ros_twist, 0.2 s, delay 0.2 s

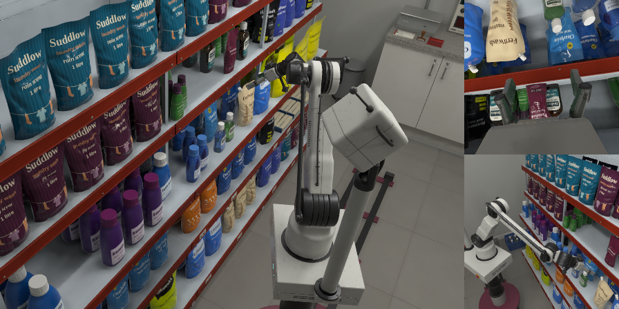R 242 -832 335, 67 -35 -65, 46 89 0, 109. Base. Camera 380 1170 1446, -3 -79 -62, -100 -3 8

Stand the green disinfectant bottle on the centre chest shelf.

twist: {linear: {x: 0.073, y: 0.048, z: -0.193}, angular: {x: -0.02, y: -0.05, z: 0.00}}
gripper: {position: 0.109}
cmd_vel: {linear: {x: 0.000, y: 0.000}, angular: {z: 0.00}}
